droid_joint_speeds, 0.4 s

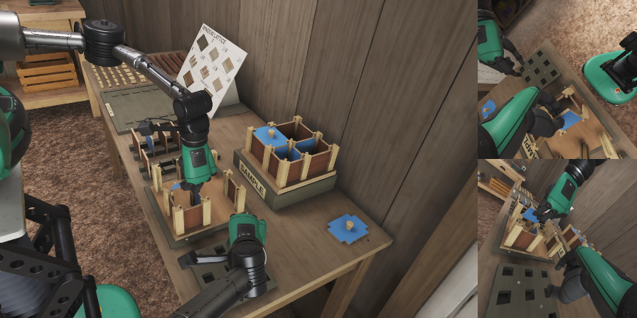R joints 30 74 -54 99 134 -35 -81, 442 -254 112, 18 30 -94, 46 82 35, 19, tips 15 23 125, 15 71 125, 6 43 74, -10 41 66, -21 39 59. L joints 82 7 -94 82 83 -81 -15, 399 -58 158, 0 56 -83, 1 83 56, 1, tips 15 -38 124, 24 -55 125, 6 -55 125, -10 -42 56, -22 -41 51. Torso joints 363. Base. Camera 190 -638 703, 42 67 -61, 87 -48 6

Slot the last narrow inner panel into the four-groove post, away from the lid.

[0.00, 0.00, 0.00, 0.00, -0.01, 0.00, 0.01, 0.80, 0.000, 0.000, 0.000, 0.000, 0.000, 0.000, 0.000, 0.000, 0.000, 0.000, 0.000, 0.000, 0.000, 0.000, 0.000, -0.06, 0.26, 0.11, 0.22, 0.01, 0.18, -0.06, 1.00, 0.000, 0.000, 0.000, 0.000, 0.000, 0.000, 0.000, 0.000, 0.000, 0.000, 0.000, 0.000, 0.000, 0.000, 0.000, 0.000, 0.000, 0.000, 0.000]
